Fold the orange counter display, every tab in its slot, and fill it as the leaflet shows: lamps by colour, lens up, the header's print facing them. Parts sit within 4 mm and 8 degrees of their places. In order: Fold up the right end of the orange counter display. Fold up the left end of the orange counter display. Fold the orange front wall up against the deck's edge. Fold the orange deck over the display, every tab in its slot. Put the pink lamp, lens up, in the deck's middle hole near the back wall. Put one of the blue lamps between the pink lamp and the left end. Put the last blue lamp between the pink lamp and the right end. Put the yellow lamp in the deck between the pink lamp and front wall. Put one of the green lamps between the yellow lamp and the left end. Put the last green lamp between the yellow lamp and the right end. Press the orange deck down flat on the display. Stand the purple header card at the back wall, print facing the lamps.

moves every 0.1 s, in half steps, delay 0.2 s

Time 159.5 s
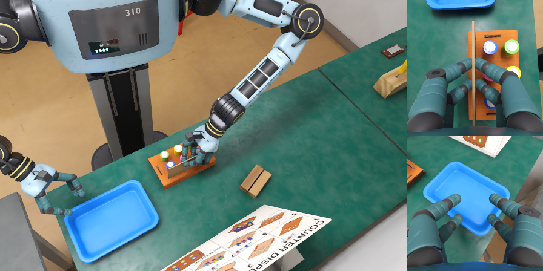C558 R431711326569567471461500408040t519472631i519528631m481528631r481472631e340623363 L509723367455585471450504587000t519505631i519492630m481493631r481506631e579639432

Lt500507500i500495500m500495500r500505500
Lt500512500i500490500m500490500r500510500
Lt500509500i500494500m500493500r500508500
Lt500505500i500498500m500496500r500505500
hold
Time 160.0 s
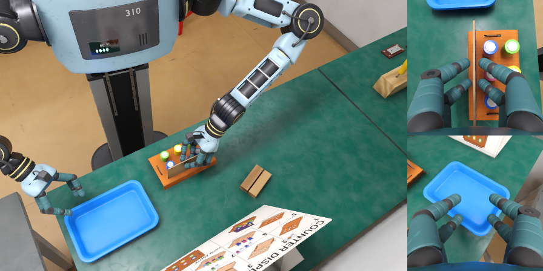C558 R431711326569567471461500408040t519472631i519528631m481528631r481472631e340623363 L509723367455585471450504587015t519515631i519483631m481485631r481514631e579639432

hold
hold
L500478504t500507500i500492500m500492500r500508500
L502458504t500516500i500484500m500484500r500516500
L502440506
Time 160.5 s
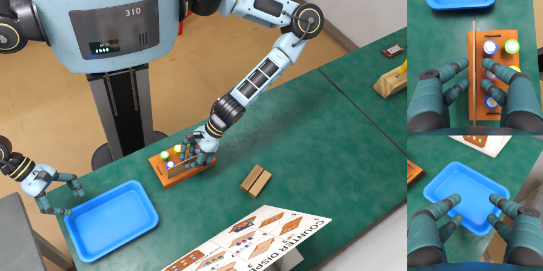C558 R431711326569567471461500408040t519472631i519528631m481528631r481472631e340623363 L509723367455585471450504587018t519517631i519483631m481483631r481517631e579639432

L500434508498500500500i500490500r500510500
L494440514494500508500
L490446520488500518500
L486456526484502526500
L484462530482502530500
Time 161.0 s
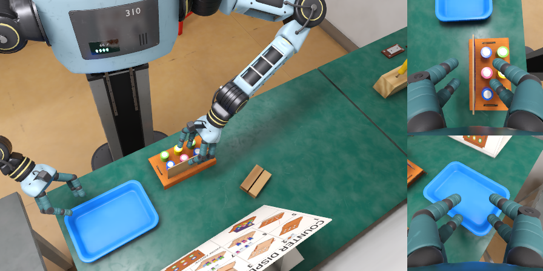C558 R431711326569567471461500408040t519472631i519528631m481528631r481472631e340623363 L508711368454583469450504587049t519533631i519467631m481467631r481532631e580635437

L484472528484500526500
L486478522486500522500
hold
hold
hold
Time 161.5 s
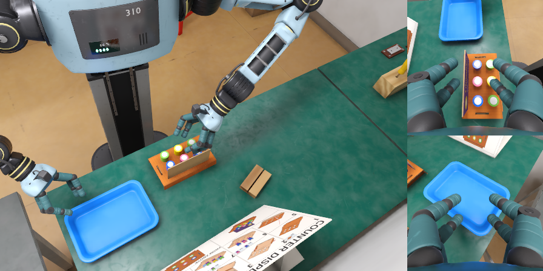C558 R431711326569567471461500408040t519472631i519528631m481528631r481472631e340623363 L505704373440570461450506586050t519533631i519467631m481467631r481533631e579632449

hold
hold
L524488500
L550476497
L578464493
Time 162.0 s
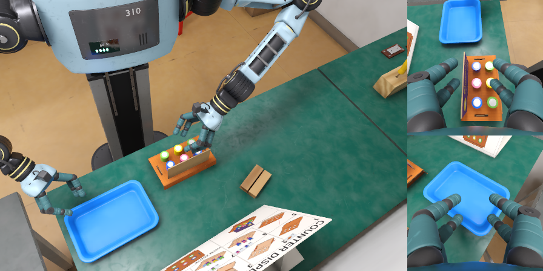C558 R431711326569567471461500408040t519472631i519528631m481528631r481472631e340623363 L505704373439568460450506586050t519533631i519467631m481467631r481533631e579631450

L594460489
L600458487
L598460487
L584466489
L566474493
